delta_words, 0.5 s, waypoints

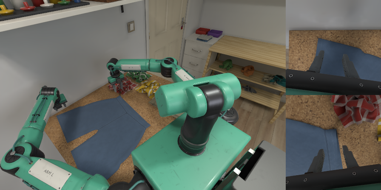R -219 663 837, 1 100 0, 79 0 62, 45. L -595 665 662, -27 89 37, 80 -1 61, 45. Base. Camera 1555, -3 66 75, 100 4 0

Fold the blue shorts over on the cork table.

R left 30 down 77 away 8 tipaway 0 L left 40 down 69 away 19 tipaway 0 B500500500
